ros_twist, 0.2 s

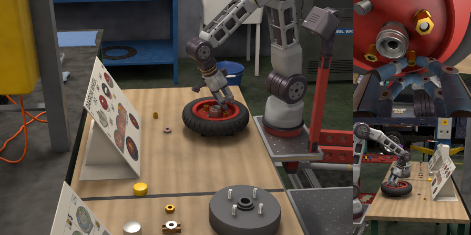R 584 139 90, -44 -11 -89, 25 -97 0, 11, tips 17 -14 146, 18 13 146, -18 6 145, -18 -4 145. Base. Camera 869 1739 866, -5 -89 -46, -100 6 -1

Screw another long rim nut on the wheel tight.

twist: {linear: {x: 0.000, y: 0.000, z: 0.000}, angular: {x: 0.00, y: 0.00, z: 0.00}}
gripper: {position: 0.000}
thumb: {thumb_x: -0.006, thumb_y: -0.098, thumb_z: 0.059}
index: {index_x: -0.002, index_y: 0.133, index_z: 0.095}
middle: {middle_x: 0.000, middle_y: 0.124, middle_z: 0.098}
ring: {ring_x: 0.000, ring_y: -0.123, ring_z: 0.101}
cmd_vel: {linear: {x: 0.000, y: 0.000}, angular: {z: 0.00}}
